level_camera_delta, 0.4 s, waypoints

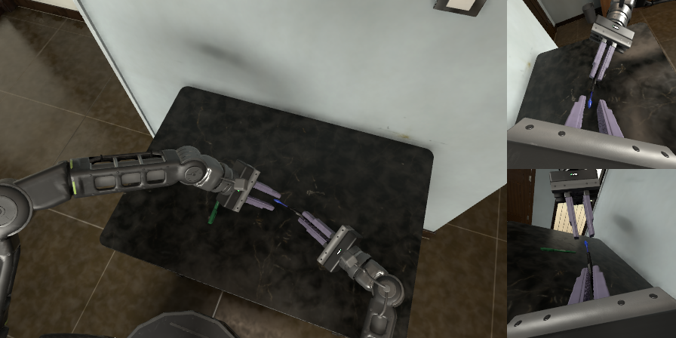R 99 899 290, -64 24 74, 55 -53 64, 9. L 9 853 327, 68 73 -3, -50 42 -76, 25. Camera 1010, -4 90 44, 100 4 0

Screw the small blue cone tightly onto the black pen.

R500500500500500500491 L488502515451501477500
